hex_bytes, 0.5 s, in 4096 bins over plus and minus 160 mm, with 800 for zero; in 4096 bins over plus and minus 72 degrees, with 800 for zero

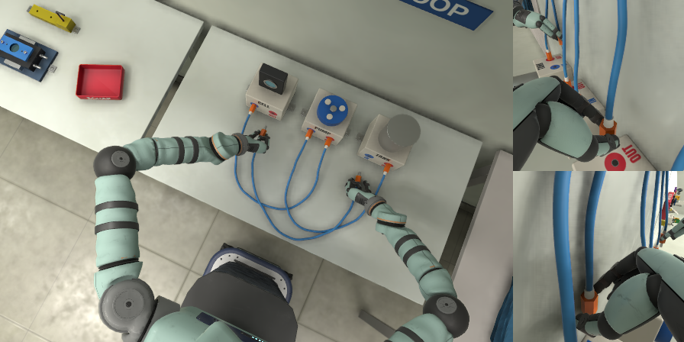R 330 1201 189, 27 66 70, -96 13 24, 17, tips 13 18 104, 13 60 105, 5 36 62. L 21 1154 332, 24 65 72, -90 -14 42, 5, tips 14 -27 104, 13 -51 106, 6 -38 52. Base. Camera 1214, 0 98 18, 100 0 0

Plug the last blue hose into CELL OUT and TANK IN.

80780B803800800800DE78058408007FD7CE807800800800800800800800800800FFF800800800800800800800800800800800800
